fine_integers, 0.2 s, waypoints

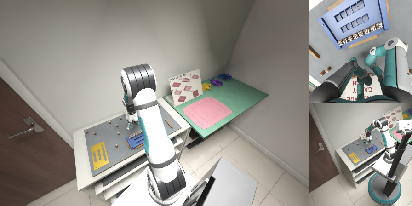R 504 -177 93, -4 -3 -100, 100 -5 -4, 33, tips 0 28 100, 25 -8 109, 11 15 147, -16 22 108, -17 -6 146. Base. Camera 0 126 854, 51 -53 -67, -72 -69 0
50398,-17718,9349,-22699,-21627,828,3318,0,2801,9955,2521,-844,10876,1113,1494,14663,-1561,2218,10842,-1745,-596,14614,0,0,0

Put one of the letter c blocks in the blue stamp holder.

51445,-20927,9397,-17890,-25647,706,3302,0,2792,9964,2553,-783,10942,1097,1490,14665,-1599,2194,10883,-1798,-643,14620,-6,7,0
